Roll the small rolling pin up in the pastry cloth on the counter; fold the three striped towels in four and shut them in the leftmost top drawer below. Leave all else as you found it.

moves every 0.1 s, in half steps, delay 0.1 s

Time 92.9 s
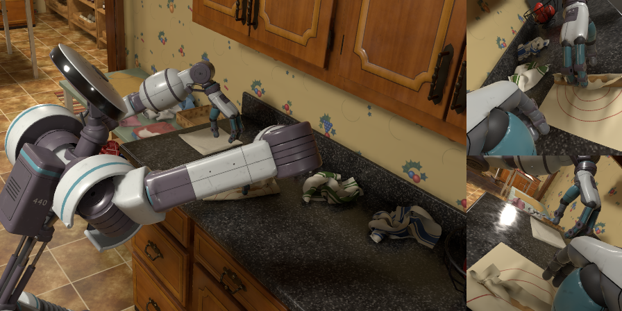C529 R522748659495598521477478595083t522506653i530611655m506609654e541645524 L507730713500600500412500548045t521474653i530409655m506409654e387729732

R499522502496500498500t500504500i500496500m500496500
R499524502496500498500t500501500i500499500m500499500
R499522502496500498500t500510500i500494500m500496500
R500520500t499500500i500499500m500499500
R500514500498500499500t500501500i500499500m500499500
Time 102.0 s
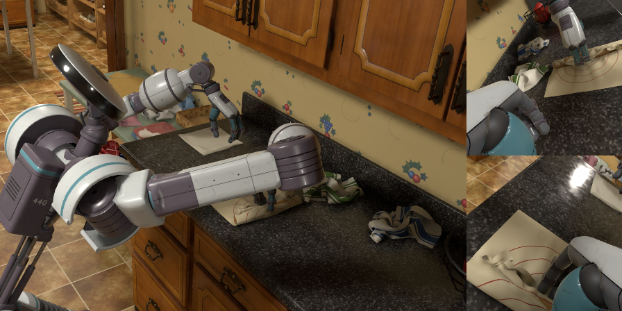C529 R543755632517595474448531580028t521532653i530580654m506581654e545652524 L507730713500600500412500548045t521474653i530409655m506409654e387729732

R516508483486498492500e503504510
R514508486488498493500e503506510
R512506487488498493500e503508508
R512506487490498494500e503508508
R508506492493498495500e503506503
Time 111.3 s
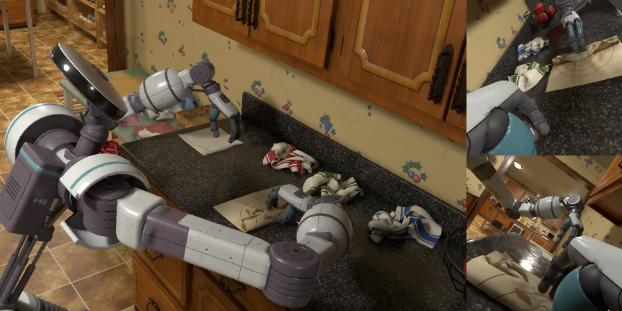C529 R550756623469585543451447569031t522533653i530584654m506584654e542701484 L507730713500600500412500548045t521474653i530409655m506409654e386728732

R493498512479500483500
R494498510478500485500
R494498510478500485500
R492498510478500485500
R491498511478500485500t500501500
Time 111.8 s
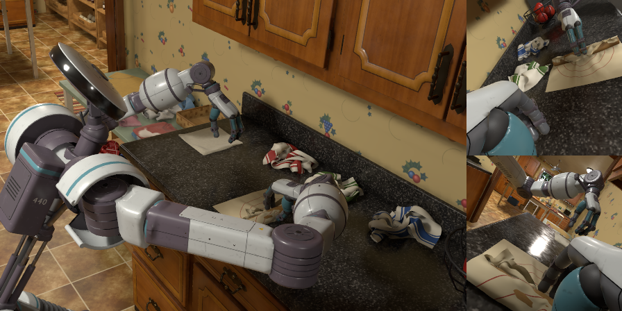C529 R549756625482595526445468577033t521531653i530584654m506584654e544692489 L507730713500600500412500548045t521474653i530409655m506409654e386728732

R491500511478500485500i500499500
R493500512478500485500t501503500
R494502510477500482500t501507499i500496499m500498500
R494502510477500482500
R491502511478500485500
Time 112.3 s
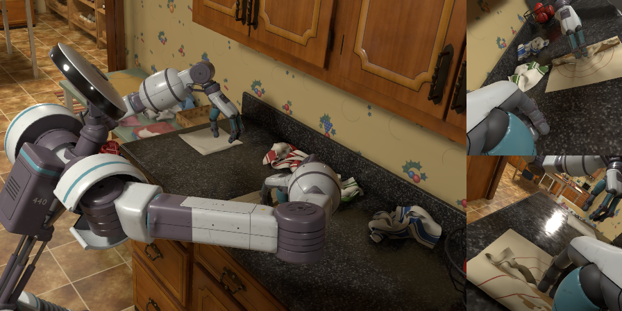C529 R548755627496600507442492581034t521530653i530585654m506584654e546682497 L507730713500600500412500548045t521474653i530409655m506409654e386728732

R491504511478500485500
R491504511478500485500
R491504511476500484500
R491504511476500484500
R493504512478500485500
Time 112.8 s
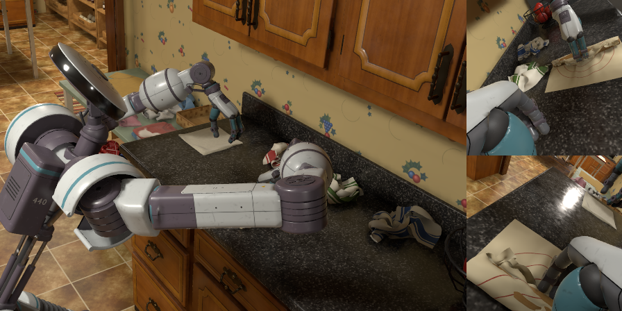C529 R546755629509599487443516580034t521530653i530584654m506584655e548670508 L507730713500600500412500548045t521474653i530409655m506409654e387728732

R494504510478500485500
R492504510478500485500
R491504511478500485500
R491506511478500485500
R492506510478500485500t501507499
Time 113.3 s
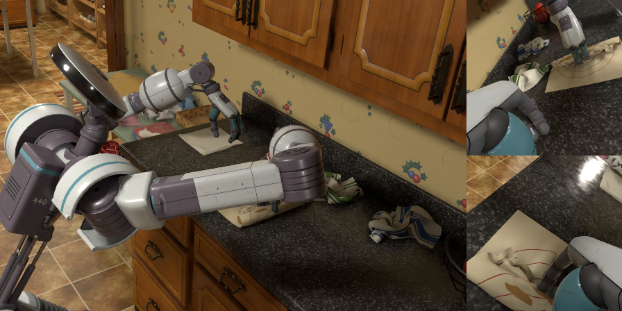C529 R545755631521593471446536576032t521531653i530583654m506583655e547659523 L507730713500600500412500548045t521474653i530409655m506409654e386728732

R492506510478500485500
R492506510477500486500
R492504510477500486500t501505499
R495504507485500489500t501504499i500498500
Rt501503499i500499500
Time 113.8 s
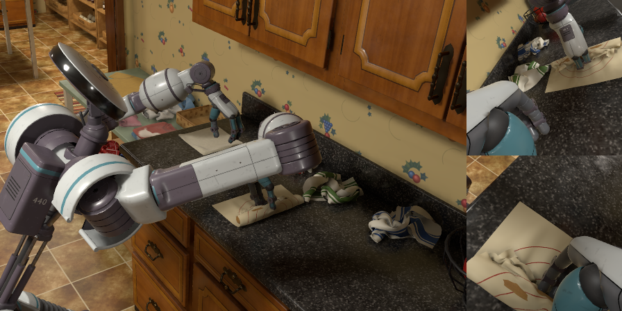C529 R544755632534581452453559566030t521533653i530583654m506583654e544651539 L507730713500600500412500548045t521474653i530409655m506409654e386728732

Rt500502500
Rt500501500
R500502500i500500501e504512495
Re504512495
Rt500501500
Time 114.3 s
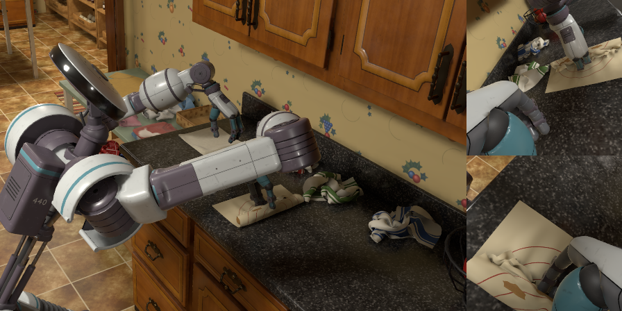C529 R544755633535580451454560565030t521532653i530583655m506582654e544650542 L507730713500600500412500548045t521474653i530409655m506409654e387729732

hold
R499500502t500501500i500500499m500501500
R498498504501498503500e507516494
R498498504t500498500i500503500m500504500e511526489
R498498504t500495500i500507500m500507500e510526491
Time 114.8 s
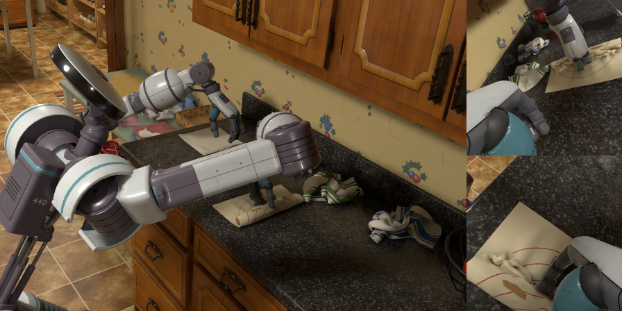C529 R543755633535580452453559565031t521532653i530583654m506583654e545652541 L507730713500600500412500548045t521474653i530409655m506409654e387729732

R499498502502500501500t500494500m500506500e506516490
Rt500496500
hold
hold
hold
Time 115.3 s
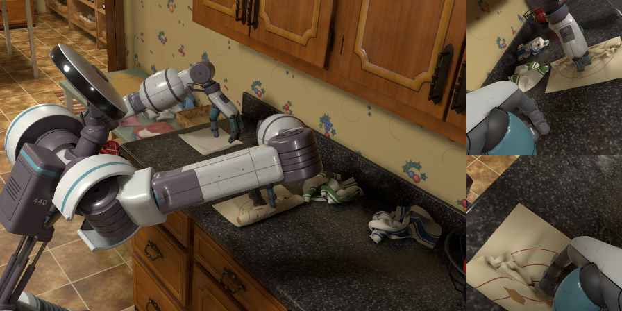C529 R543755633534581453452559566043t521526653i530589654m506589654e546656539 L507730713500600500412500548045t521474653i530409655m506409654e387729732

R503494499507500505500e509524473
R504490495513500510500e515544452
R506488490518500514500e515548437
R507486488522500515500e508534432
R506488490524500516500
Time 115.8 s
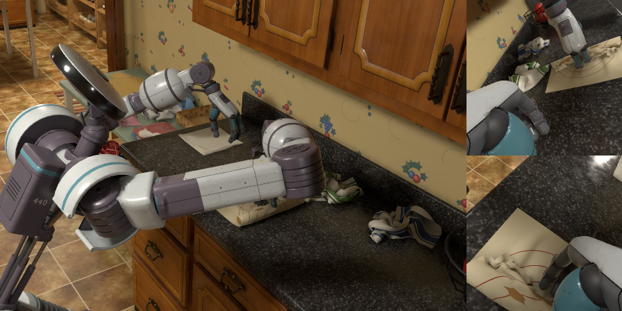C529 R544753633528588461449548571043t521526653i530589654m506589654e548662532 L507730713500600500412500548045t521474653i530409655m506409654e387729732

R506490490525500519500t500501500i500499500m500499500
R506494490527500520500
R509496489528500520500
R510496487529500523500t501504500
R510498487529500523500t501507499i500497500m500499500
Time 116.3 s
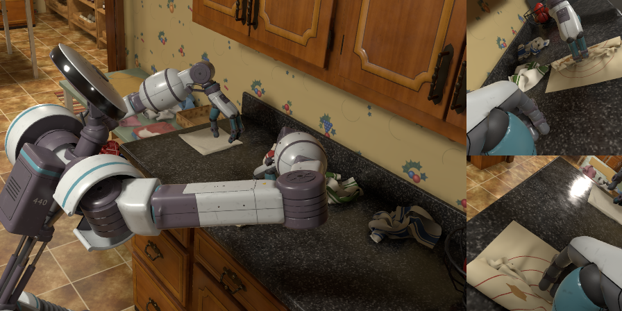C529 R544751632515597480443525578041t521527653i530589654m506589654e549671514 L507730713500600500412500548045t521474653i530409655m506409654e387729732

R510498487530500521500t500501500i500501500m500500501
R509500489530500521500t500503500i500498500m500498500
R509502489531500524500t500498500i500499500
R509504489531498524500t500499500i500499500
R509506489529498523500i500499500m500499500
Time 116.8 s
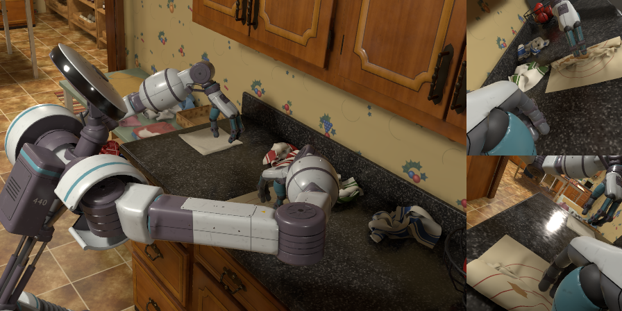C529 R546750630493599510442488580035t522531653i530586654m506587654e547684498 L507730713500600500412500548045t521474653i530409655m506409654e387729732

R506506490528500520500t500501500m500499500
R506506492528500520500
R506508492527500520500t500505499i500497499m500498499e490534472
R506510492525500519500t500501500i500498500m500498500e491528479
R505508493522500515500t500502500i500499500m500499500e493520484
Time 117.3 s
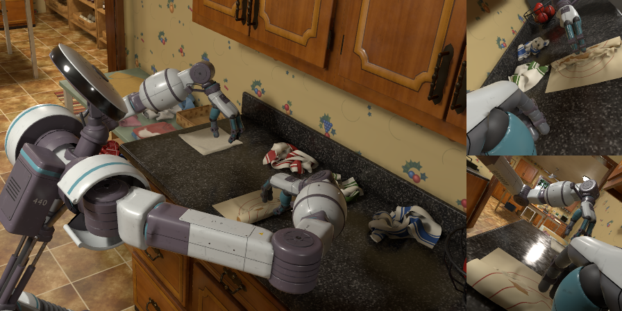C529 R547751628476591533446459574031t522533653i530584654m506585654e544695489 L507730713500600500412500548045t521474653i530409655m506409654e387729732

R504508495520500515500t500498501i500502501e495522487
R502508496518500514500t500499500i500501500e497518492
R501506498t500504500i500497500m500498500
Rt500501500i500499500m500501500
Rt500505499i500497500m500499500
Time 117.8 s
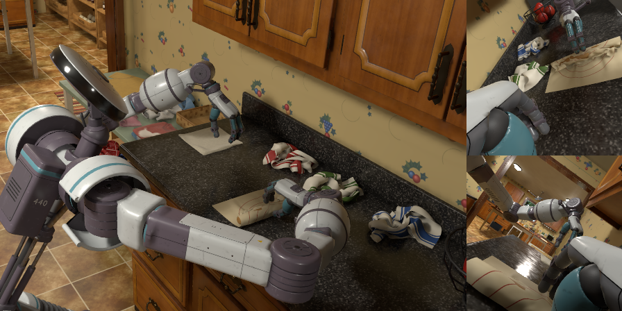C529 R548753627468583546451444567029t522534653i530583654m506584654e543700485 L507730713500600500412500548045t521474653i530409655m506409654e387729732

Rt500498500i500501500
hold
hold
Rm500501500
hold
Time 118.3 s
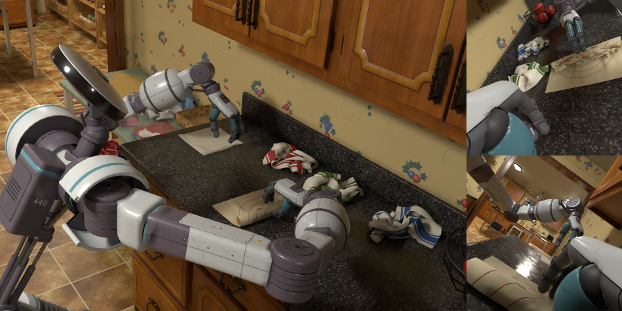C529 R548753627468583546451444567030t522533653i530584654m506583654e543700486 L507730713500600500412500548045t521474653i530409655m506409654e387729732

hold
R500504500
R500512500
R499518502
R499516502
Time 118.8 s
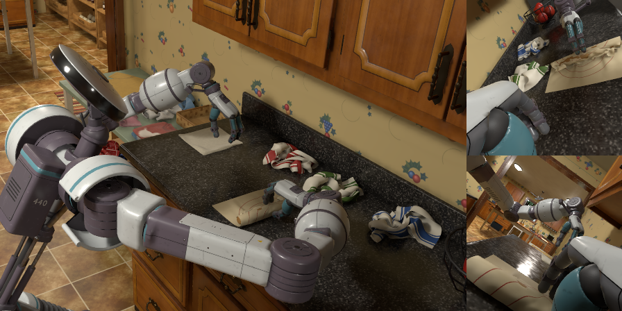C529 R548754627468583545451444567031t522533653i530584654m506584654e543700486 L507730713500600500412500548045t521474653i530409655m506409654e387729732

R500512500i500499500
Rm500499500
R500502500496500498500t500499500i500496500m500498500
R498498506490500494500t500501500i500498500m500499500
R494500510482500486500t500505499i500496499
